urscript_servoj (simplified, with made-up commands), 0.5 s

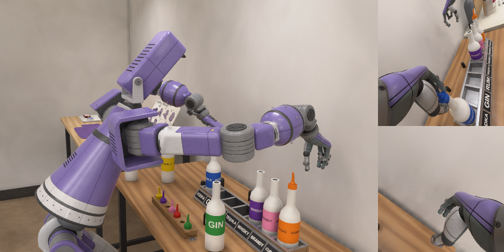R joints 126 55 -86 72 -99 64 -165, 660 -354 302, 0 0 -100, 100 6 0, 52, tips 15 13 124, 24 80 125, 6 80 125, -10 40 66. L joints -27 130 56 112 94 -39 20, 525 122 270, 1 0 -100, -75 66 -1, 25, tips 15 -24 124, 25 -64 126, 5 -64 125, -11 -43 56. Torso joints 381. Base. Camera -257 -1222 703, 42 88 -22, 90 -43 2
right: servoj([2.2074, 0.9542, -1.5052, 1.2512, -1.7222, 1.1183, -2.8744])
right: rq_move(116)
right: set_thumb([0.015, 0.013, 0.124])
right: set_index([0.024, 0.080, 0.125])
right: set_middle([0.006, 0.080, 0.125])
right: set_ring([-0.010, 0.040, 0.066])
left: servoj([-0.4727, 2.2756, 0.9747, 1.9606, 1.6450, -0.6874, 0.3409])
left: rq_move(188)
left: set_thumb([0.015, -0.024, 0.124])
left: set_index([0.025, -0.064, 0.126])
left: set_middle([0.005, -0.064, 0.125])
left: set_ring([-0.011, -0.043, 0.056])
set_torso([0.381])
set_base([0.000, 0.000, 0.0000])

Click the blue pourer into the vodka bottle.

right: servoj([2.2070, 0.9532, -1.5053, 1.2497, -1.7221, 1.1180, -2.8749])
left: servoj([-0.4399, 2.2649, 0.9894, 1.9605, 1.6919, -0.7224, 0.3136])
left: rq_move(154)
left: set_thumb([0.014, -0.020, 0.124])
left: set_index([0.024, -0.073, 0.126])
left: set_middle([0.006, -0.072, 0.125])
left: set_ring([-0.010, -0.041, 0.064])
